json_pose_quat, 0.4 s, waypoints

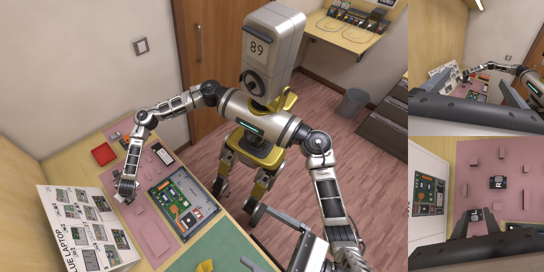R 535 -364 60, 2 -42 -91, -100 -3 -1, 34. L 453 205 530, 5 -100 -7, -100 -4 -3, 110. Base. Camera 596 182 1020, -46 -38 -80, -61 79 -3
{"right": {"position": [0.535, -0.364, 0.060], "rotation": [0.146, 0.700, -0.681, 0.157], "gripper": 0.034}, "left": {"position": [0.453, 0.205, 0.530], "rotation": [0.462, 0.520, -0.514, 0.501], "gripper": 0.110}, "base": [0.000, 0.000, 0.000]}

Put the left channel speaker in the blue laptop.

{"right": {"position": [0.545, -0.370, 0.041], "rotation": [0.151, 0.668, -0.714, 0.143]}}
